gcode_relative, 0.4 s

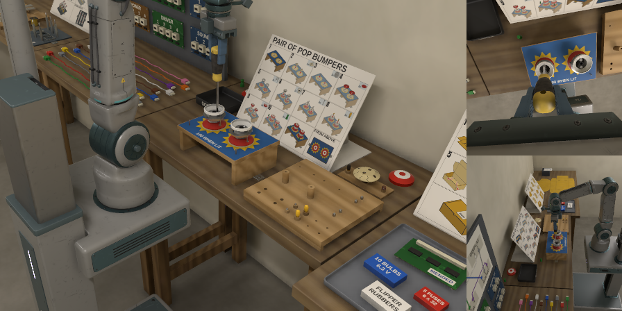R 422 68 266, -2 2 -100, -11 -99 -1, 31. Base. Camera -474 -1010 821, 56 63 -53, 75 -66 1

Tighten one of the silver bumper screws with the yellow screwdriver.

G91 G1 X-1.2 Y-0.1 Z-0.1 A0.1 B0.1 C-49.5 S21.5
